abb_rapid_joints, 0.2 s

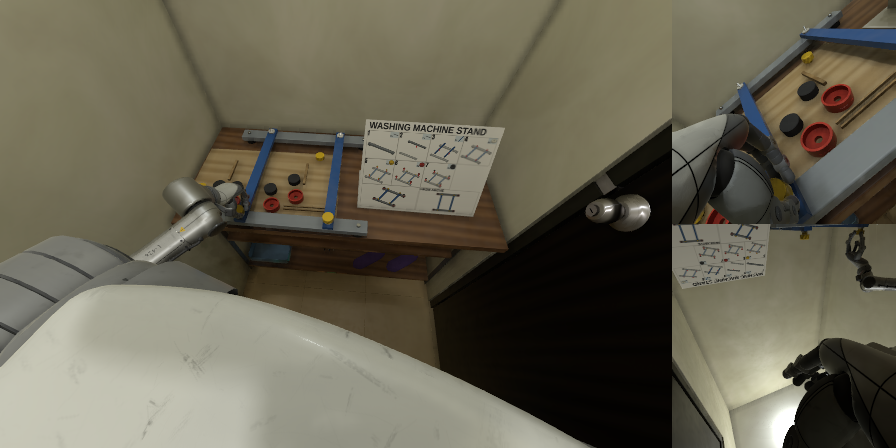R joints -58 13 -19 94 -10 101 -120, 79 -290 192, 44 -35 82, 51 85 9, 104, tips 9 -10 133, 25 112 135, 7 113 135, -11 113 131. L joints -23 46 -3 126 21 -61 37, 408 480 80, 0 0 -100, -98 -20 0, 20, tips 17 -37 131, 24 -66 132, 7 -80 134, -11 -44 63. Torso joints 855. Base. Camera 113 27 719, 49 20 -85, 38 -93 0
T_ROB_R: MoveAbsJ [-58.5,12.6,-18.5,93.7,-10.3,100.7,-120.2], vmax, fine, tool0;
T_ROB_R: g_MoveTo 103.7;
T_ROB_R: Set_thumb [8.7,-10.1,133.0];
T_ROB_R: Set_index [24.9,112.4,134.9];
T_ROB_R: Set_middle [6.5,112.8,135.3];
T_ROB_R: Set_ring [-11.4,113.2,131.3];
T_ROB_L: MoveAbsJ [-22.6,46.4,-2.9,125.6,20.7,-61.5,36.6], vmax, fine, tool0;
T_ROB_L: g_MoveTo 20.0;
T_ROB_L: Set_thumb [16.6,-37.0,130.7];
T_ROB_L: Set_index [23.7,-66.0,132.2];
T_ROB_L: Set_middle [6.8,-80.5,134.1];
T_ROB_L: Set_ring [-10.7,-44.3,62.7];
Set_torso [854.5];
Set_base [0.0,0.0,0.0];

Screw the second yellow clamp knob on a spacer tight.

T_ROB_R: Set_thumb [8.8,-9.9,133.1];
T_ROB_R: Set_index [24.9,112.2,134.9];
T_ROB_R: Set_middle [6.5,112.7,135.4];
T_ROB_R: Set_ring [-11.4,113.0,131.4];
T_ROB_L: MoveAbsJ [-22.5,46.2,-2.6,125.5,20.5,-61.8,37.0], vmax, fine, tool0;
T_ROB_L: Set_thumb [17.1,-37.1,131.1];
T_ROB_L: Set_index [23.7,-66.1,132.2];
T_ROB_L: Set_middle [6.8,-79.1,134.0];
T_ROB_L: Set_ring [-10.7,-44.3,62.8];
Set_base [-0.1,0.0,0.0];
